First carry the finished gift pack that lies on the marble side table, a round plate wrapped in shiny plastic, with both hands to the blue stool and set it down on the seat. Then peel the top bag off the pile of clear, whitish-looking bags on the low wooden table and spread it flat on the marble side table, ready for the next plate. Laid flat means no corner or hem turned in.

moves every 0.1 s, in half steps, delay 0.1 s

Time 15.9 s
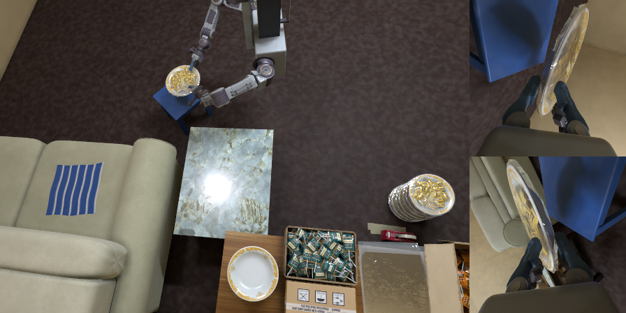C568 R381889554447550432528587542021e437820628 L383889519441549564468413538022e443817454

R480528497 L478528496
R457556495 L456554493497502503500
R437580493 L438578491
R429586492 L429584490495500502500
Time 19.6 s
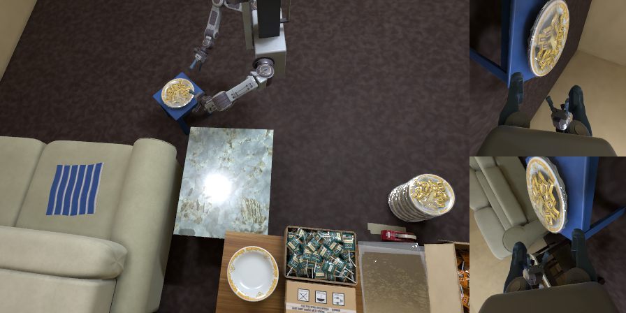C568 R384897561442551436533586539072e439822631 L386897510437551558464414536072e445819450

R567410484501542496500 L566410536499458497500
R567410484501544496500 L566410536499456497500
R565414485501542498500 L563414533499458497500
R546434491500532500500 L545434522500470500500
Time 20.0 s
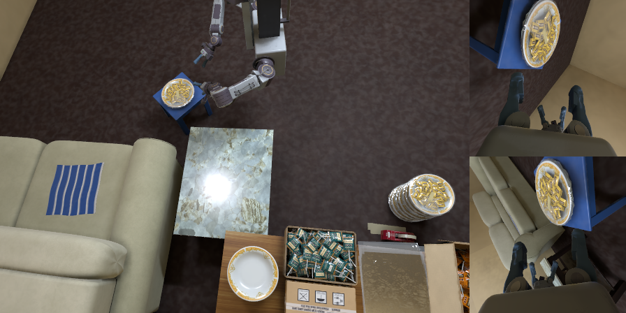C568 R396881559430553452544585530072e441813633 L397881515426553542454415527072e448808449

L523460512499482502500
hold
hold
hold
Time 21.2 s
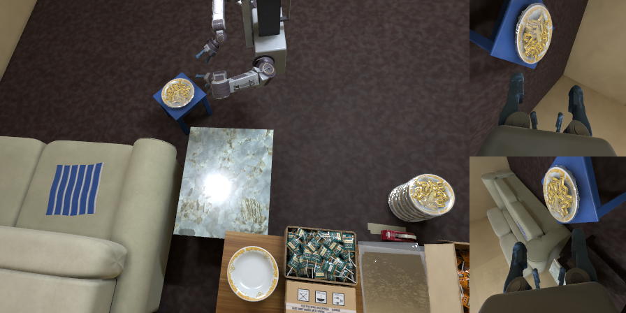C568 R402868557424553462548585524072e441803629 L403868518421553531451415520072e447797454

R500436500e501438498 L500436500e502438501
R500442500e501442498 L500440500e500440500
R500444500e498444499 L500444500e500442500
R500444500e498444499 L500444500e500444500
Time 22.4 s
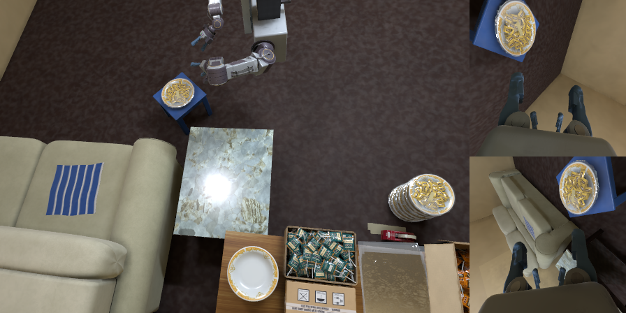C568 R402841557424553462548585524072e441775629 L403841518421553531451415520072e448770454

R500478500 Le496476501
hold
L500496500
hold
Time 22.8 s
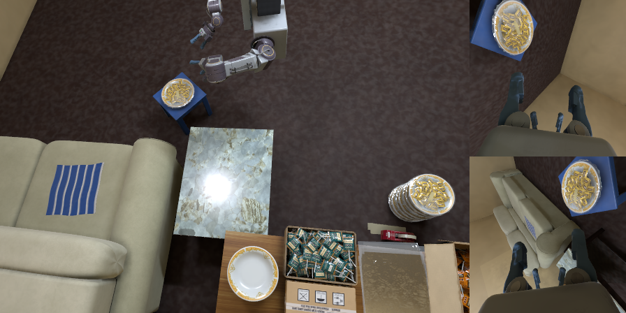C568 R401837557424553463548585524072e441770629 L403837518421553531451415520072e447765454

hold
hold
hold
B500501501
B500505505
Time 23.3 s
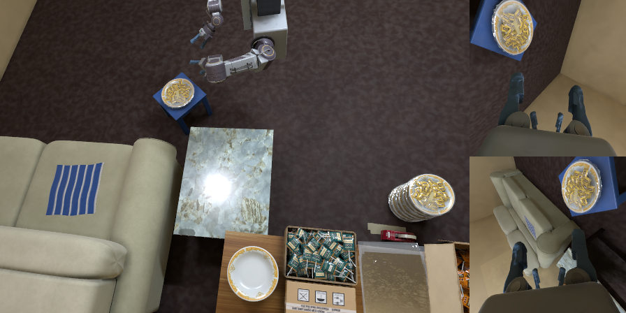C568 R402837557424553462548585524072e441770629 L403836518421553531451415520072e447764454

B499511510
B499517516
B498522521
B498528527
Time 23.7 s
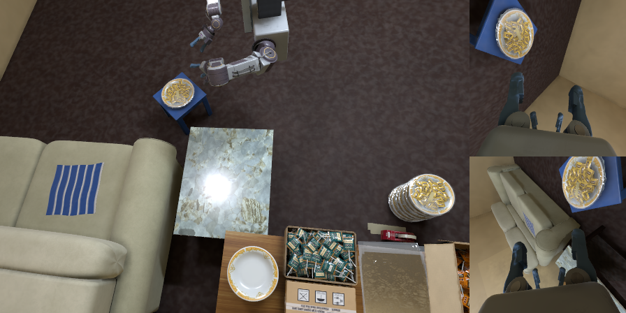C568 R402837549425553460547585525072e439770624 L404836510420553528450415519072e450764449

B497533532
B497538537
B496543541
R501500496 B496548546
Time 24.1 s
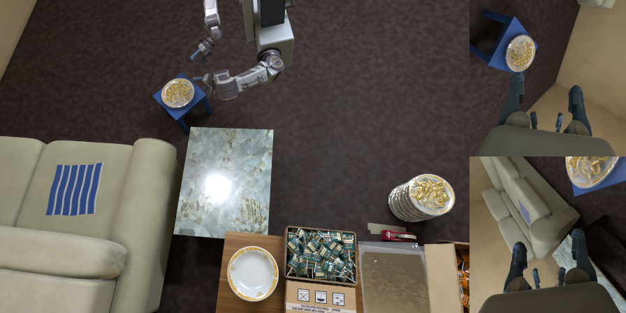C568 R403836529429553454545585529072e434770604 L409836490418553522449415515072e460764431

B495553550
B494557554
B493560558
B493563562
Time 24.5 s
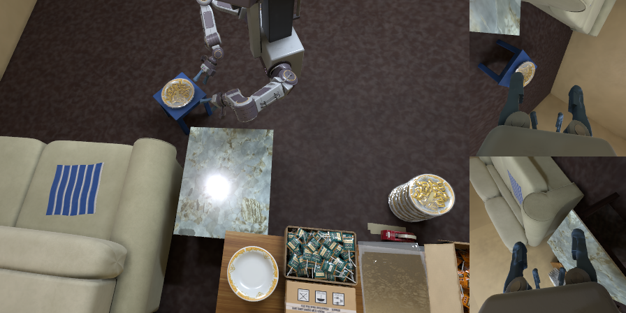C568 R411836487437553443539585536072e429770572 L423836450416553508447415506072e480764404

B493566565
B492570567
B491572569
B491574571
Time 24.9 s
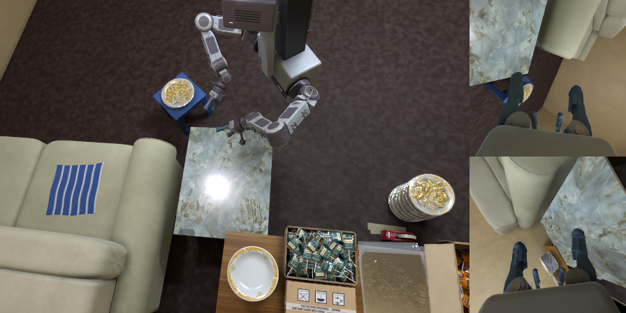C568 R428836442449553432532585543072e430770529 L447836408416553492447415496072e511764374

B491575573
B491576574
B491577574
B491577574
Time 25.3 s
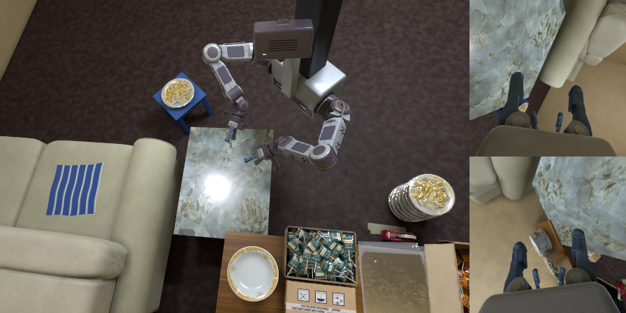C568 R453836402463553424523585548072e441770483 L478836372419553477449415486072e552764348

B491577574
B490576574
B491576573
B491574571
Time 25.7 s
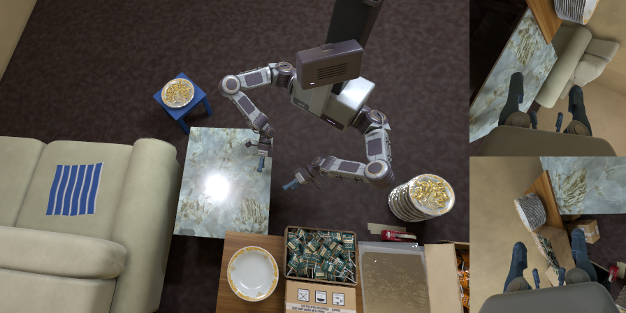C568 R496836357482553417511585552072e461770438 L528836334426553458453415475072e599764330

B492572569
B492569567
B492567565
B493564562
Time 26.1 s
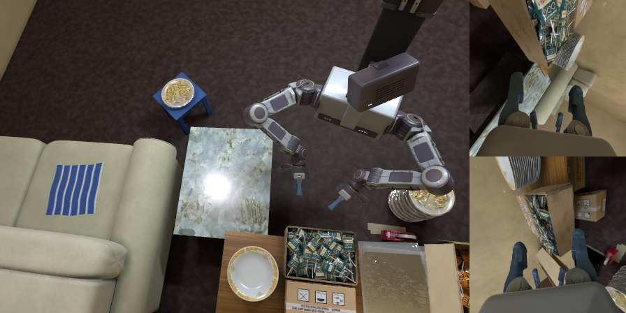C568 R539836329499553415501585553072e489770401 L574836313436553444459415466072e646764323

B493561559
B494557555
B495553551
B496548546
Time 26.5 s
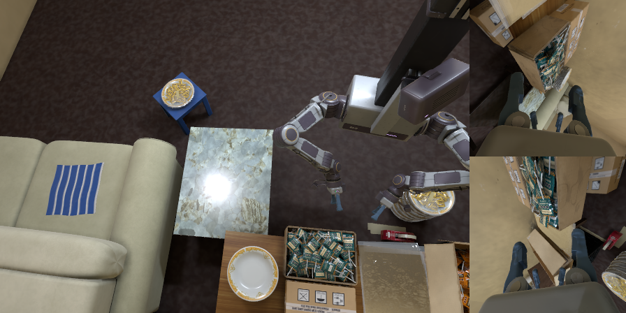C568 R579837313513553416492585553072e518770375 L617836303447553434466415459072e686764325

B496543542
B496538537
B497533532
B498528527
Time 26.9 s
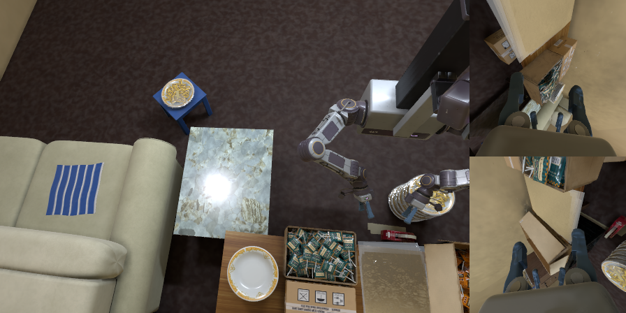C568 R608837306523553418486585551072e542770359 L647836300455553428471415456072e715764330

B499523522
B499517517
B499511511
B500506505
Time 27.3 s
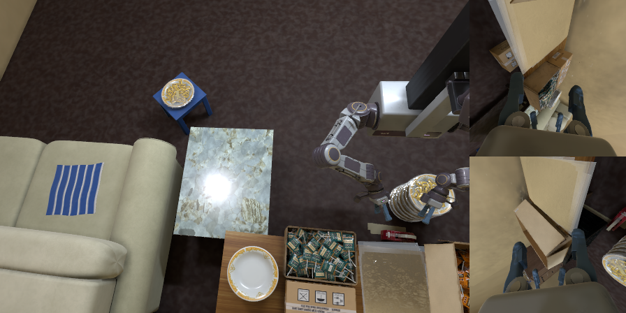C568 R623836303527553420483585550072e556770352 L662836300459553426473415454072e730764335

hold
hold
hold
hold
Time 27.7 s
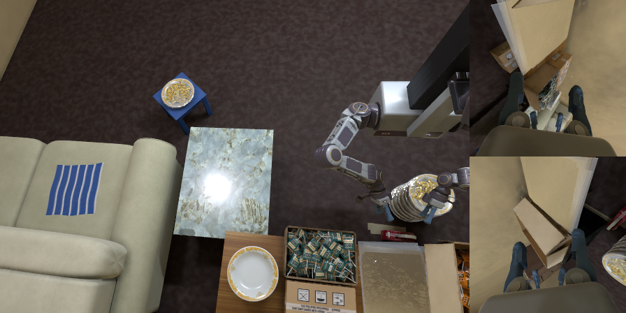C568 R624836303528553420482585550072e558770351 L663836299459553426474415454072e732764335

hold
hold
hold
hold
hold
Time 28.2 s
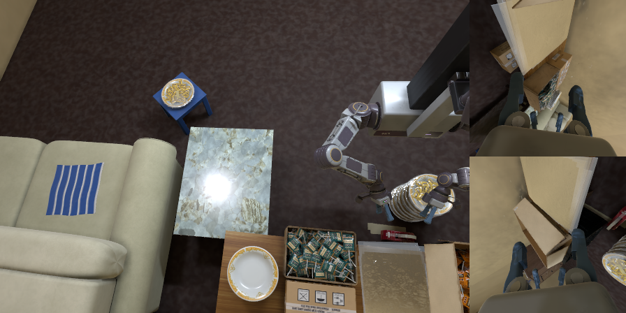C568 R624836303528553420483585550072e557770351 L663836300460553426474415454072e732764335

R500538489 L496538488
R496578475498502499500 L492578476499502502500
R493612466 L487612464
R491622461496502499500 L487622459497502501500
R490626462496502499500 L487626459496502501500
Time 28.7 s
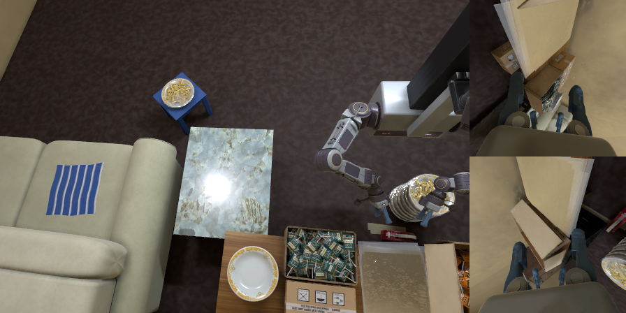C568 R624846300527553420483585550072e559777348 L662846297459553426474415454072e729771332

R492628463 L486626461497502503500
R492628463496502499500 L486628461497504503500
R492628463 L486626461
R492624461 L487624459
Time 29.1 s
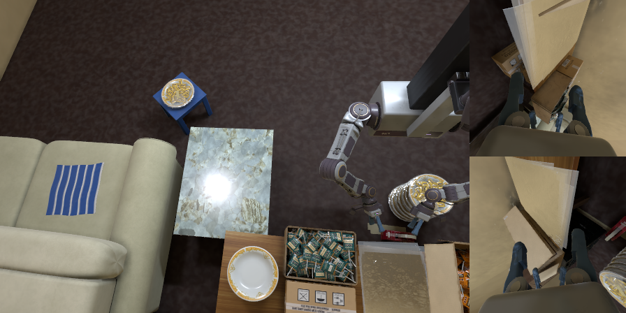C568 R622865294527552419484586549072e566790343 L659865290458552425474414455072e721787328

R493618459498500499500 L488618457497502501500
R493604453 L489604454
R493590447 L490590450499498502500
R492568440500498500500 L492568444
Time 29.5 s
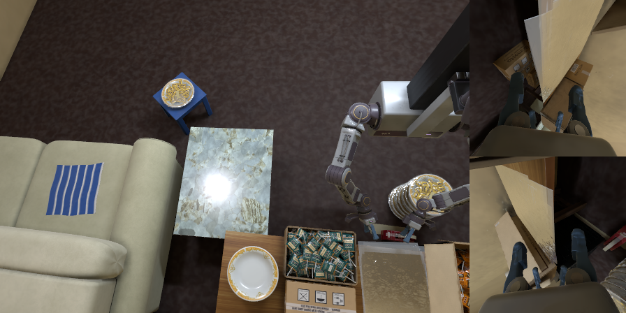C568 R621884287527550418485586548072e574805343 L657884283457550425474414457072e712803329

R492550433 L494550439500496500500
R491532429500496500500 L496530435500496500500
R493520430 L496518435
R494512439 L497514444
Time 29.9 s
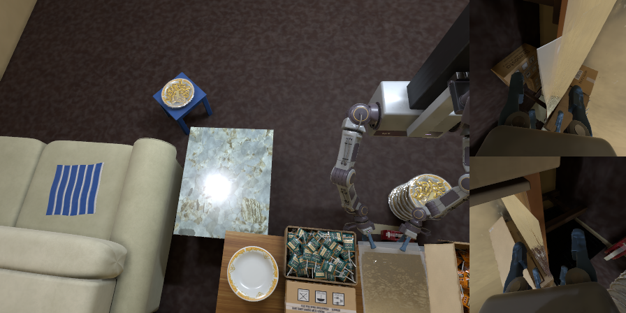C568 R620894277528550418484587547072e581814344 L656894274457550425475413457072e706814333

R494512451 L497512454500498500500
R496514469 L498514470
R497516484 L499514485500498500500
R498514493 L500514494
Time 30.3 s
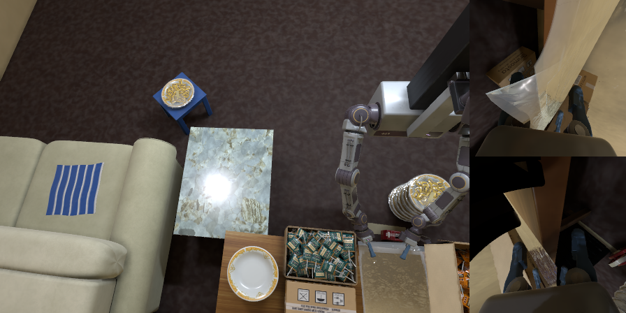C568 R619896269529550418484587547072e587820346 L655895266458550424476413456072e702820336

R499512496 L501512498
hold
hold
hold
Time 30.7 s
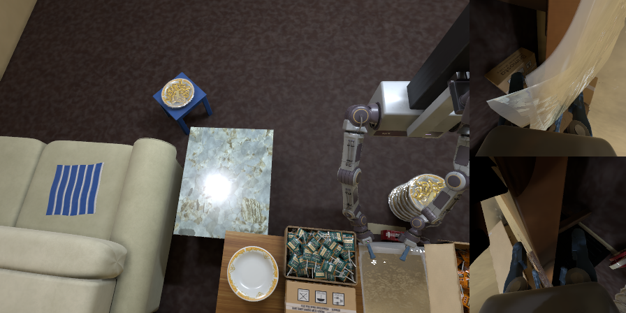C568 R619897267529550418484587547072e589823348 L655897264458549424476413457072e700822338

hold
hold
L501504503
R501502504 L501500504
R502502520 L502500520
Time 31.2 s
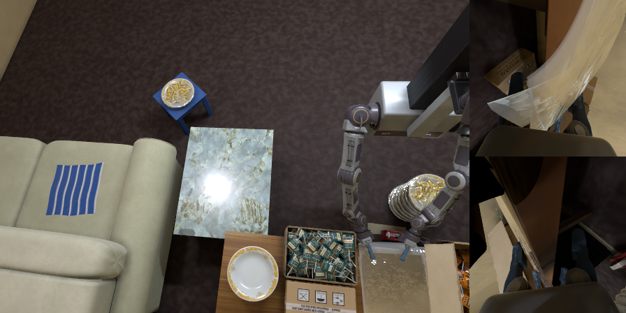C568 R619897267529549418484587546072e589823348 L655897264459549423476413457072e700822338

R502502537 L504502537
R503504552 L505502553
R505504559502498501500 L505502557
R502500547 L504498544
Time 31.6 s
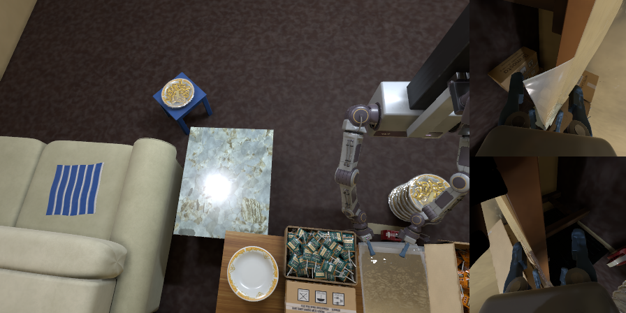C568 R620897271528549418484587547072e586820346 L655897268459550424476413456072e703819336

R503496529 L503494527
R500482513 L500480511
R500472500 L500470500
R498470480 L498470480
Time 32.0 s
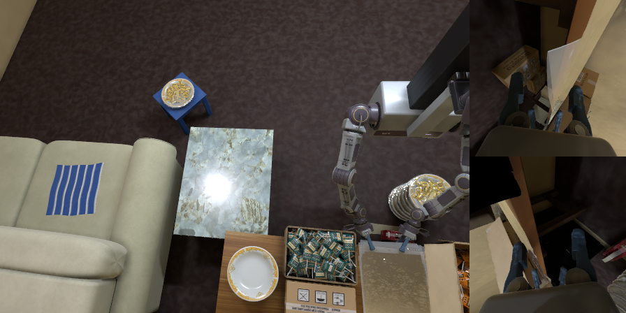C568 R620896277529550418484587547072e582817345 L656895274458550424476413456072e706816334

R497478461 L497478461
R497490448 L495490447
R496504446 L496504446
R497520461 L497520461
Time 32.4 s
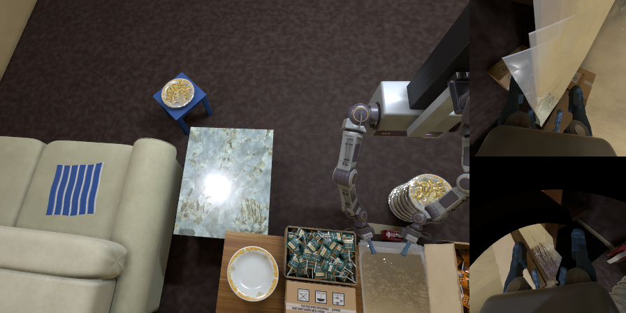C568 R620893272529550418483587547072e582815344 L655892270458550424476413456072e706814333

R499530478 L499530478
R500528494 L500528494
R499520504 L501520503
R500510517 L500510517
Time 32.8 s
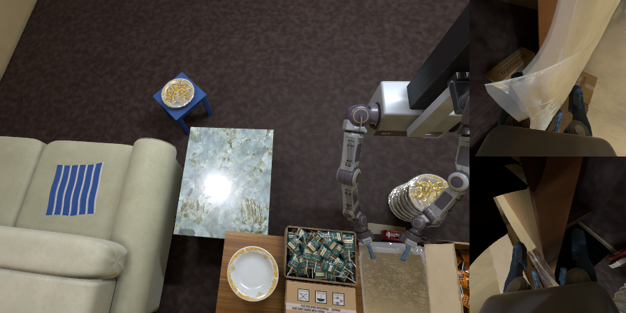C568 R619896267529550418483587547072e588821347 L655896265458550424476413456072e701820336

R501506534 L503506535
R504504550 L504504550
R505504559 L505504559
R504504550 L504502548
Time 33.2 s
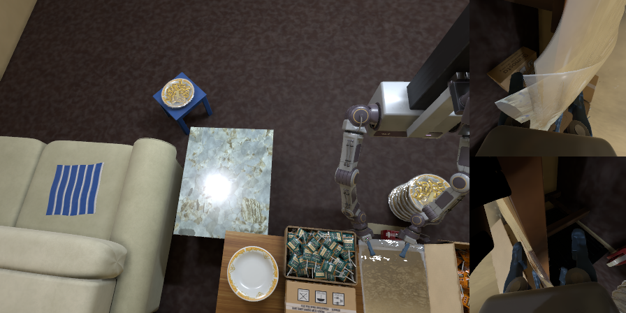C568 R620897271529549418484587547072e586820346 L655897269458550424476413456072e703819336

L504502531
R501504515
hold
hold
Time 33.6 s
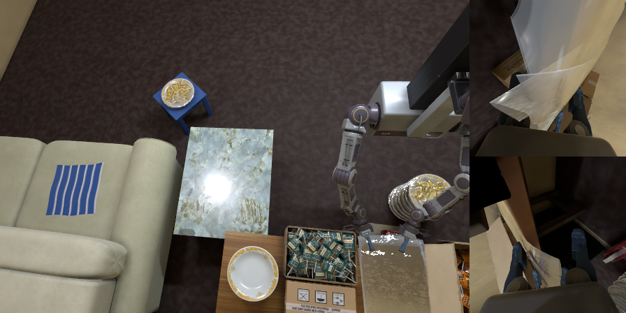C568 R620897276529549418484587547072e583818346 L656897274458550424476413456072e705817334

hold
hold
hold
L501502504
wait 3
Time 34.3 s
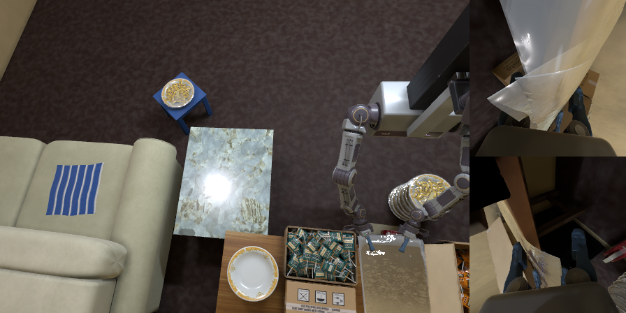C568 R620897276529549418484587547072e583818346 L656897274458550424476413456072e705817334

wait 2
R501506504 L501504503
L499506502
R499506497 L499506496
R499506491 L500504489
R497506484 L500504483
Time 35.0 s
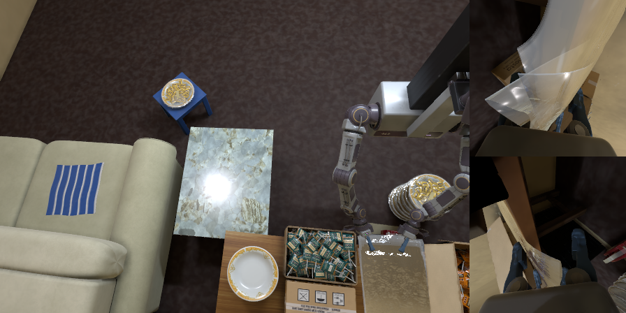C568 R620897276529549418484587546072e583819346 L656897274458550424476413457072e705818335

R498506480 L499504478
L498504480
hold
R499506496
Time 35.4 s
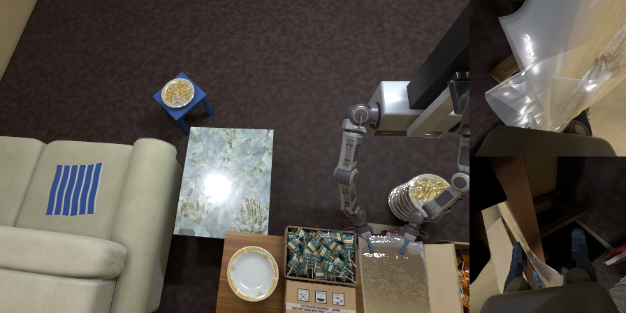C568 R620897273529549418484587546072e585820346 L655897271458549423477413457072e704819336

hold
hold
hold
hold
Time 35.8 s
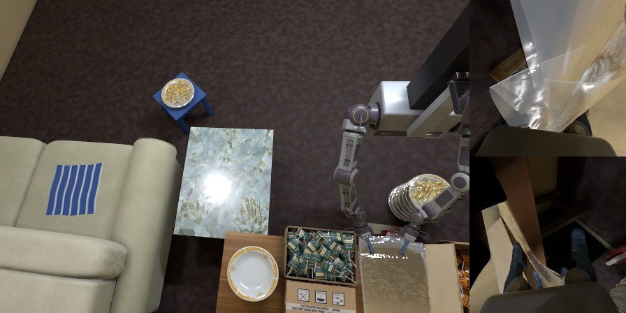C568 R620897273529549418484587546072e585820346 L655897271459549423476413457072e704819336

hold
hold
hold
hold
hold
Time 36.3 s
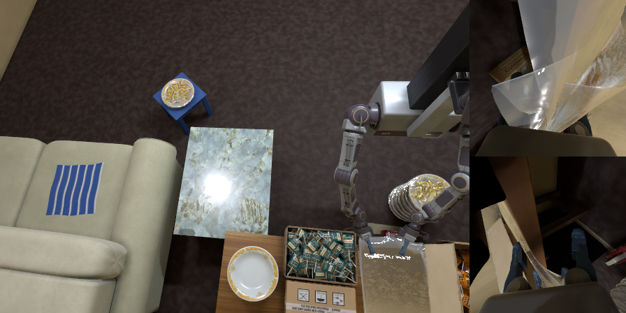C568 R620897273529549418484587546072e585820346 L656897271459549424476413457072e704819335

hold
hold
hold
hold
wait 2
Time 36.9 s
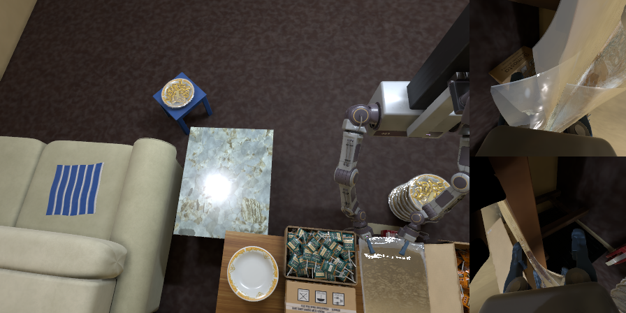C568 R620897272529549418484587546072e585820346 L656897271458549424476413457072e704819335

hold
hold
hold
hold
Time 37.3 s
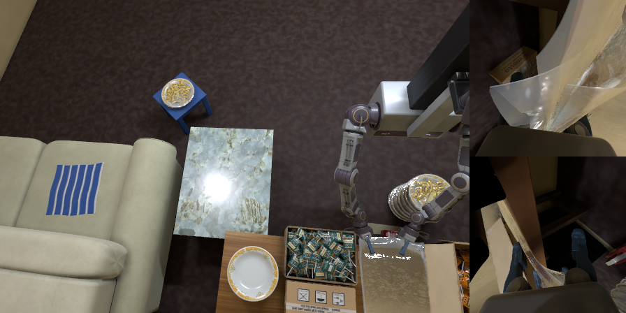C568 R620897273529549418484587546072e585820346 L656897271458549424476413457072e704819335

hold
hold
hold
L500504500
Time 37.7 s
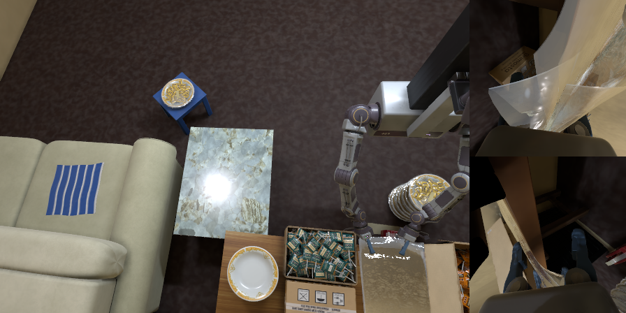C568 R620897273529549418484587546072e585820346 L656897271458549424476413457072e704819335

hold
hold
hold
hold
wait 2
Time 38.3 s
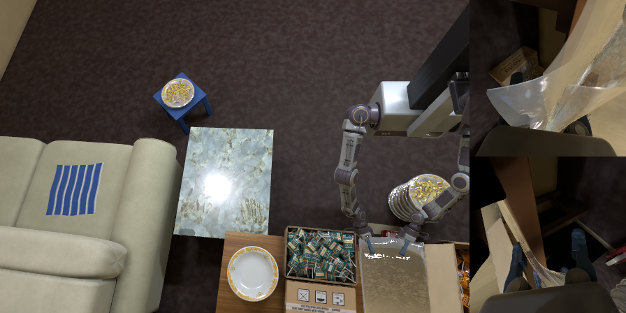C568 R620897272529549418484587546072e585820346 L656897271458549424476413457072e704819336

hold
hold
hold
hold
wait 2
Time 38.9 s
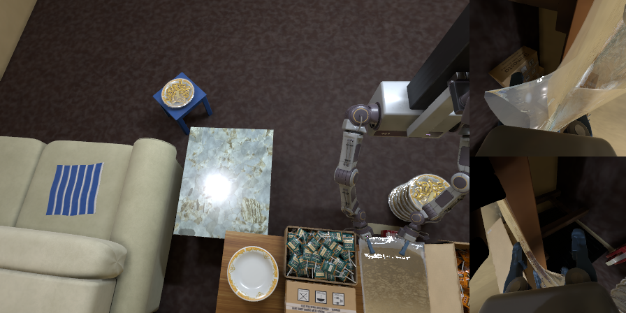C568 R620897272529549418484587546072e585820346 L656897271458549424476413457072e704819336

hold
hold
hold
hold
hold
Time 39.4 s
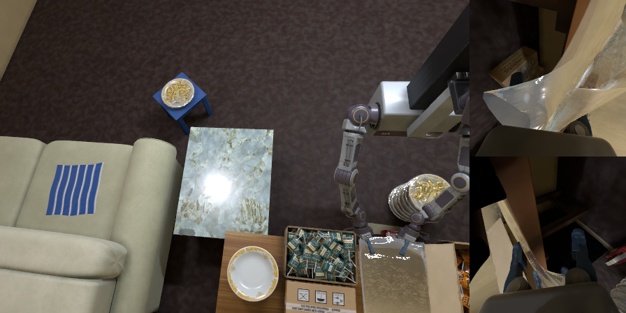C568 R620897272529549418484587546072e585820346 L656897270458549424476413457072e704819336

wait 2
R499504496 L500504494
R498504489 L500502487
R498504480 L498502480
R498504476 L498502476
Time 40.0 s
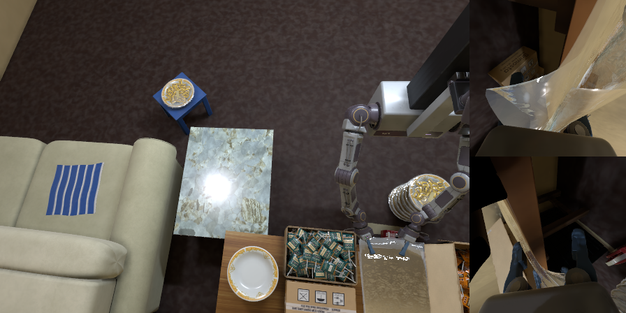C568 R620897272529549418484587546072e585820346 L656897270458549424476413457072e703819336

R498504476 L499502474
R497504478 L499502478
L501504485
R498504493 L501504492
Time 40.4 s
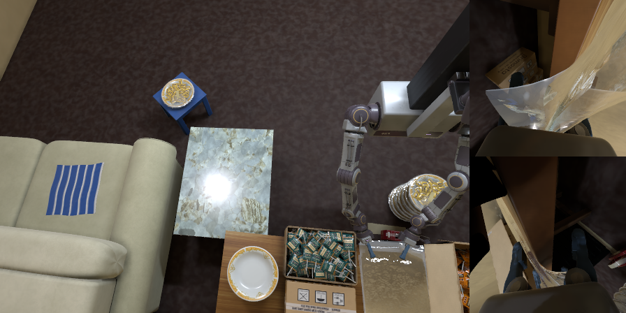C568 R619897268529549418484587546072e588822347 L655897266458549424476413457072e701821337

hold
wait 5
R500502500 L500504500
L500502500
hold
